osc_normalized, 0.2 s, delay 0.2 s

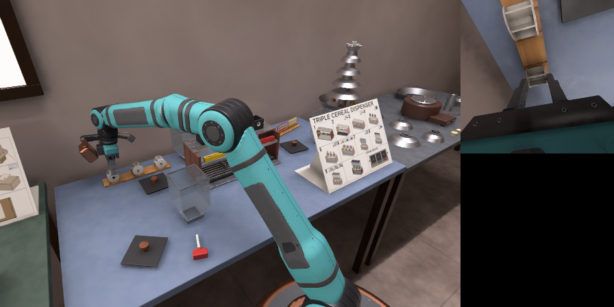R 949 194 60, 3 11 -99, -97 26 0, 39. Base. Camera -47 526 668, 60 -62 -50, -72 -69 -1

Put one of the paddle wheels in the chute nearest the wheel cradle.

[-0.002, -0.006, 0.055, 0.000, 0.000, 0.000, 0.99, 0.000, 0.000, 0.000]
